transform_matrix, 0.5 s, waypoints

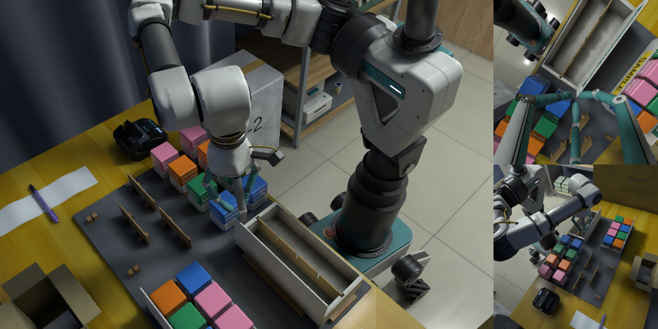R 468 1 136, -4 2 -100, 97 24 -4, 14, tips 0 -14 199, 12 7 199, -12 7 199. Base. Camera 708 423 822, -35 -56 -75, -84 54 -1
matrix: -0.241 0.970 -0.043 0.468 0.970 0.242 0.024 0.001 0.034 -0.036 -0.999 0.136; gripper: 0.014; thumb: 0.000 -0.014 0.199; index: 0.012 0.007 0.199; middle: -0.012 0.007 0.199
base: 0.000 0.000 0.000

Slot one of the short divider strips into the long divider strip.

matrix: -0.165 0.986 -0.001 0.582 0.986 0.165 0.004 -0.123 0.004 0.000 -1.000 0.102; thumb: 0.000 -0.013 0.199
